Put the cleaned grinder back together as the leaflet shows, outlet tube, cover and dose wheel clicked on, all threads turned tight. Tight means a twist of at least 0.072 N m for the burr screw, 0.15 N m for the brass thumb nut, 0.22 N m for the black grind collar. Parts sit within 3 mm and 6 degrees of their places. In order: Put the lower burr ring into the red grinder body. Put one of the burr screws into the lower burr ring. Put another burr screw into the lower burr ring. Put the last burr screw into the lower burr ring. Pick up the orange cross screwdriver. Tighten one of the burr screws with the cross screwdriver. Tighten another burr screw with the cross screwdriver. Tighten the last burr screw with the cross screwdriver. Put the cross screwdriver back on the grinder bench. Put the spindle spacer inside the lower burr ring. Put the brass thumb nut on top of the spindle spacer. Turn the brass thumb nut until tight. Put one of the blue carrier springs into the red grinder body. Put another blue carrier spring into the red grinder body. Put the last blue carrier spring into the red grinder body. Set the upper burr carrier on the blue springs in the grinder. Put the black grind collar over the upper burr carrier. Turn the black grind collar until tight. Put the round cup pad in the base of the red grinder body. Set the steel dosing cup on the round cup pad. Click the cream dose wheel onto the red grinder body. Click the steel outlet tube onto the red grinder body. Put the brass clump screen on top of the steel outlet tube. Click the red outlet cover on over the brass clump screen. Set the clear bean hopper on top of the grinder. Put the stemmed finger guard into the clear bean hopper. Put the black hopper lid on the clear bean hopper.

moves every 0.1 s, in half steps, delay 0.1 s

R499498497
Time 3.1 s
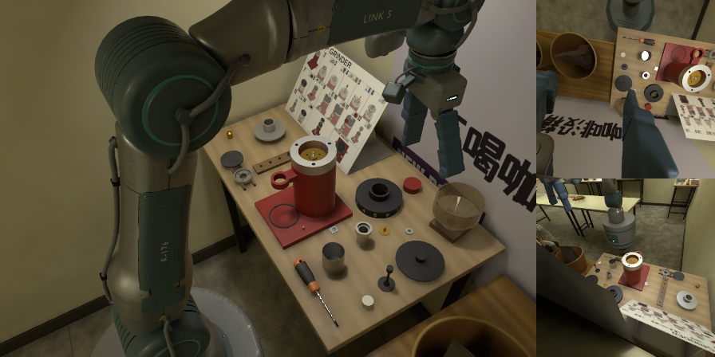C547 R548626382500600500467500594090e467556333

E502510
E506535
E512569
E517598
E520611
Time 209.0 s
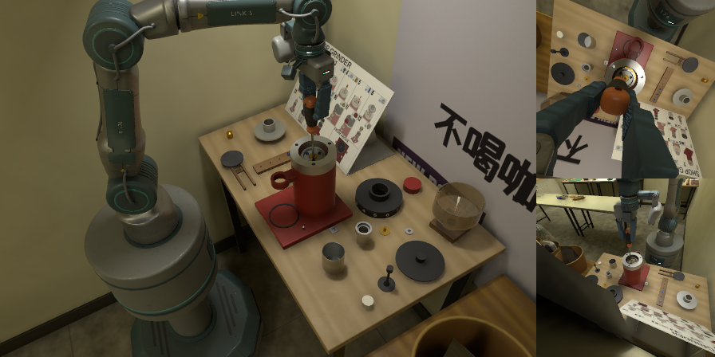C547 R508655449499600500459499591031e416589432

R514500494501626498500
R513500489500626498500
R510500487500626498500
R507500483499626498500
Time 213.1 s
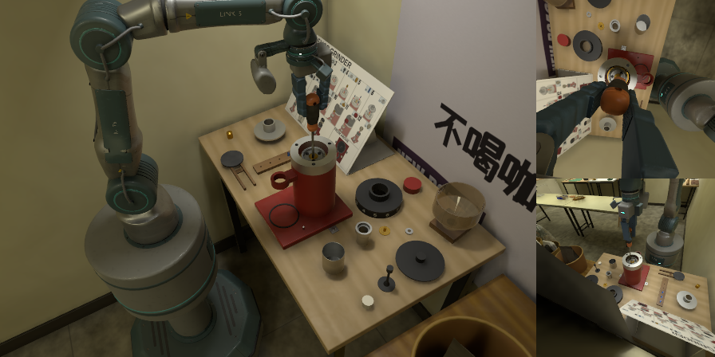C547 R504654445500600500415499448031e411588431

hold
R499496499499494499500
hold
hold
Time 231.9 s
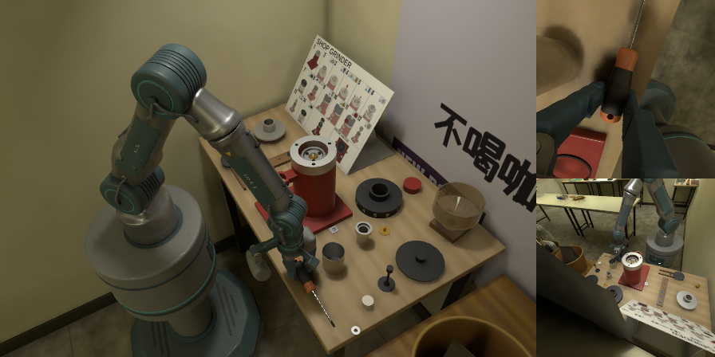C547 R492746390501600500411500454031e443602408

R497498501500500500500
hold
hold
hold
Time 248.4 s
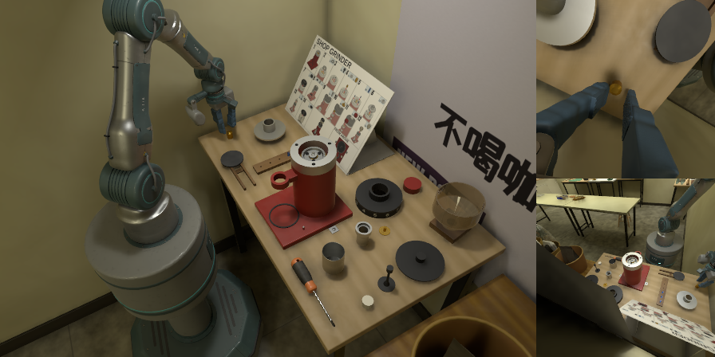C547 R433737534500600500426500433027e411600476

hold
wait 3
R503508500
R507520501
R507532501
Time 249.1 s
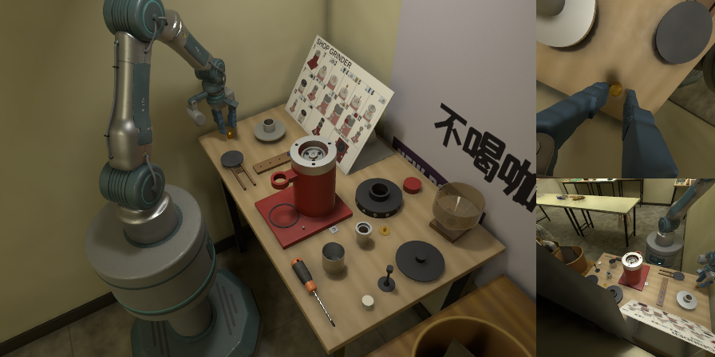C547 R434739534500600500425500433027e412601478

R504534501
R501524501
R501512501
hold
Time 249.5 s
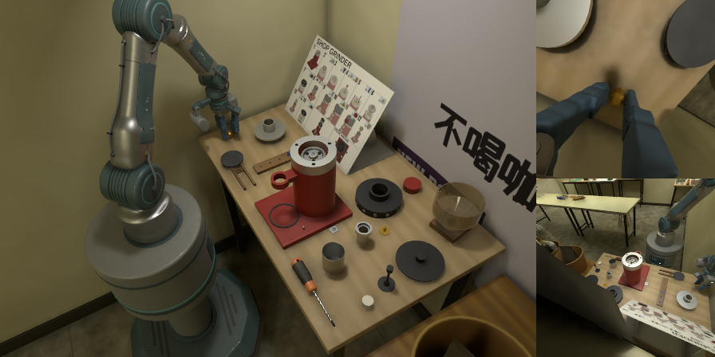C547 R434745535500600500425500433027e413604482

hold
R499498499500500500486
hold
hold
hold
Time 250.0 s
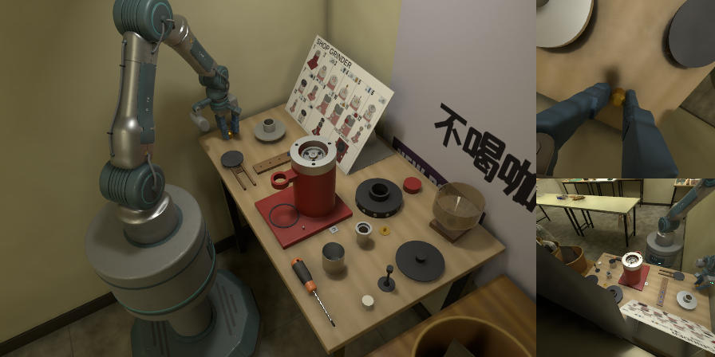C547 R435745535500600500425500433021e413604482

hold
hold
R502484494500500500490
R508468488
R525444469500496500500
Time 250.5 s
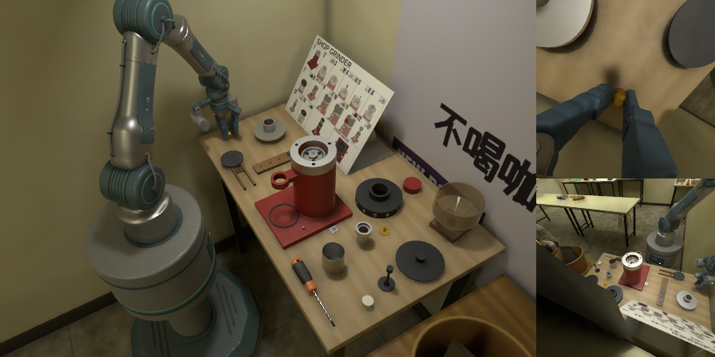C547 R435744534500600499425500433020e413603480

R542428446500490500500
R558416426500486500500
R568410416500484500500
R573408412499480499500
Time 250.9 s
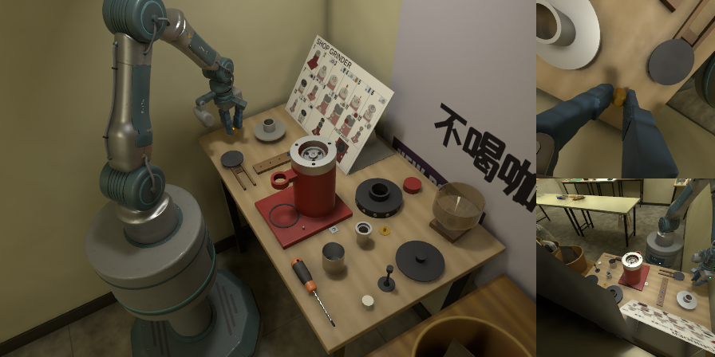C547 R444730524499600500430500428020e413595464

R574408410499478499500
R572412409499476499500
R575414408499476498500
R576416408498476497500
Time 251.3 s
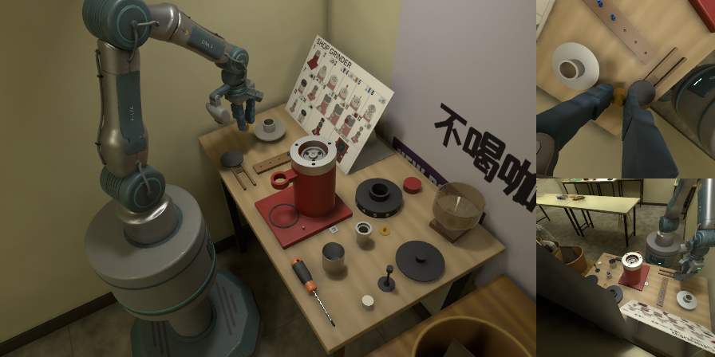C547 R457714508499600501440500420020e410590450

R578418405496474498500
R579422403497474499500
R580424402497474499500
R582430400499476498500
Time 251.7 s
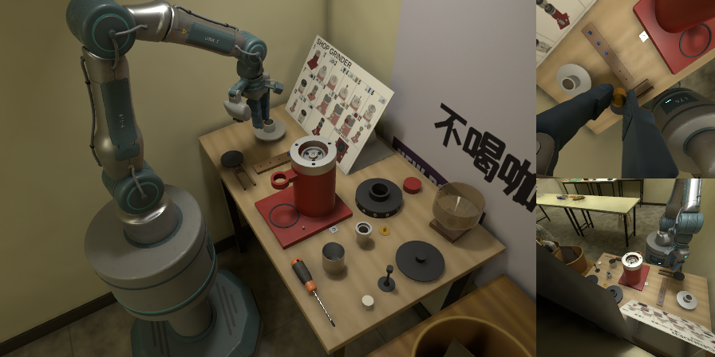C547 R472698490499600501455500410020e407588439

R584434398497476497500
R587444396497476499500
R589454394497478499500
R586474394497482499500
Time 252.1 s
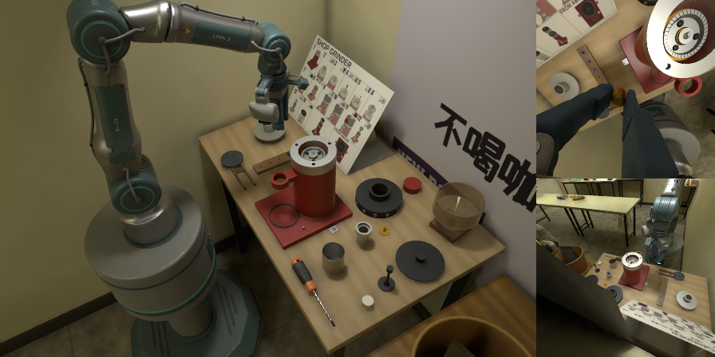C547 R489685471500600501471501404020e408588435

R579492400498484499500
R563510421498488499500
R545518443498492498500
R527516468
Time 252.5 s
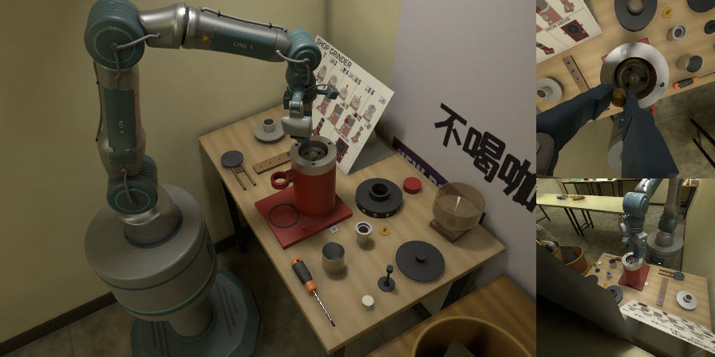C547 R505683452499600501482501402020e417589433

R513510483
hold
hold
hold
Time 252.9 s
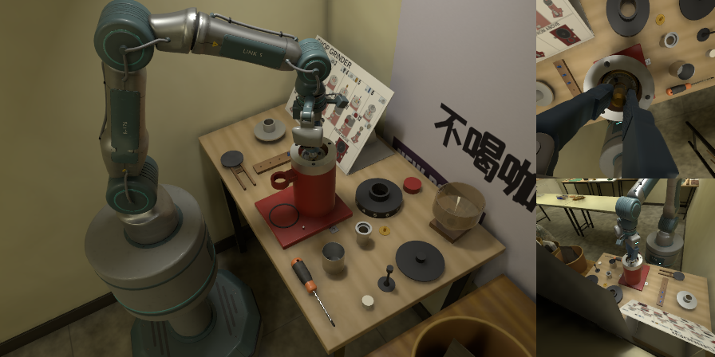C547 R509686447500600500483500401020e420590432

hold
hold
hold
R498498502
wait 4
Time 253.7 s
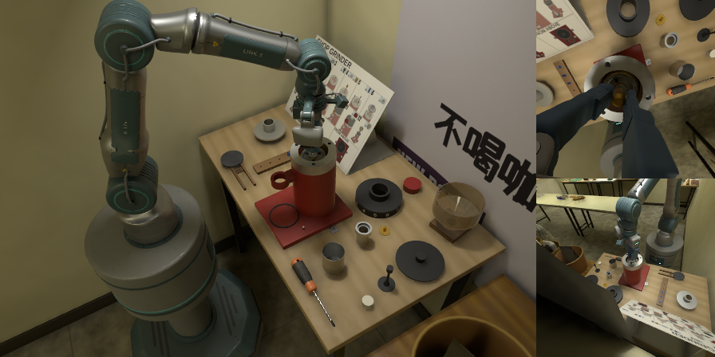C547 R509686447500600500483500401020e420590432

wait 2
R498502498498500500500
R496506499496500499500
R496508501496500499500
R496506501496500501500
R498506500
